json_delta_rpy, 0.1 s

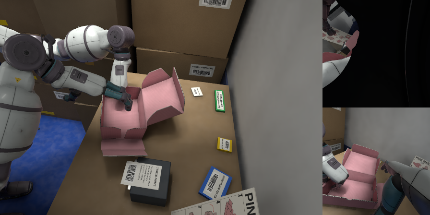R 713 -67 927, 8 14 -99, 96 -28 4, 119, tips 21 -44 130, 30 160 130, 6 160 131. L 774 112 782, 1 14 -99, 10 98 14, 1, tips 22 -38 153, 25 -64 153, 9 -55 82. Base. Camera 808 -544 1415, 16 66 -74, 98 -18 5

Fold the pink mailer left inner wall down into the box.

{"right": {"position": {"x": -1.9, "y": 3.4, "z": 1.6}, "rotation": {"roll": -1.5, "pitch": -0.5, "yaw": 4.6}}, "left": {"position": {"x": -0.3, "y": -1.2, "z": -6.1}, "rotation": {"roll": 0.3, "pitch": 0.0, "yaw": 0.1}, "grip": 0.00}}
